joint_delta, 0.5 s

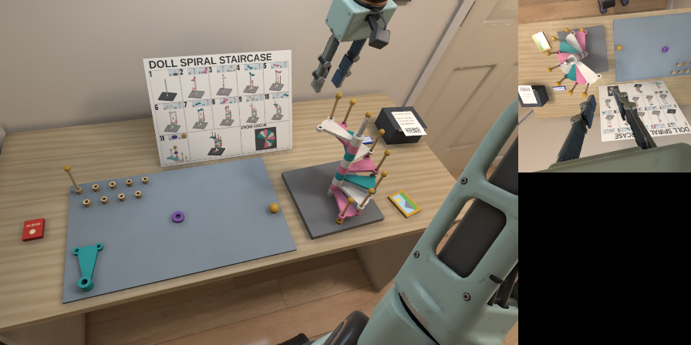R joints 70 32 52 83 -22 69 -15, 501 -300 367, 16 0 -99, 4 100 0, 42. Torso joints 366. Base. Camera 62 152 770, 52 -37 -77, -47 -88 10

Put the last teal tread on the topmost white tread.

R378438462653511437824500 B500500500
